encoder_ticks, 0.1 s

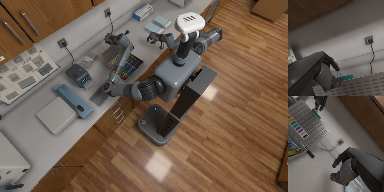R joints -30 82 -9 133 -17 -34 81, 484 -317 157, 45 -10 -89, 89 17 43, 6, tips 17 30 123, 25 63 125, 6 44 75, -13 41 66. L joints 50 29 -51 107 7 -85 89, 645 -1 264, 37 -22 -90, -90 -31 -29, 11, tips 17 -27 123, 25 -65 125, 6 -44 75, -13 -40 67. Torso joints 756. Base. Camera -122 539 1121, 26 -36 -90, -76 -65 4
1710,2985,1942,3562,1857,1659,2973,6,17,30,123,25,63,125,6,44,75,-13,41,66,2616,2384,1466,3261,2123,1079,3063,11,17,-27,123,25,-65,125,6,-44,75,-13,-40,67,756,0,0,2048

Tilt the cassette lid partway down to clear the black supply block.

1551,2937,2117,3571,1937,1722,2958,6,17,31,123,25,63,124,6,44,75,-13,41,66,2645,2341,1442,3193,2081,1068,3104,10,17,-27,123,25,-65,125,6,-44,76,-13,-40,67,756,0,0,2048
